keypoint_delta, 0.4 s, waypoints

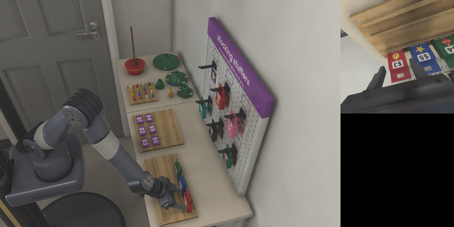R 34 1102 625, 63 77 15, -23 0 97, 65. Base. Camera 1177, 0 71 71, 100 0 0

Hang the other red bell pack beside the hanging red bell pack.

R522528505501500500501501500 B500500500
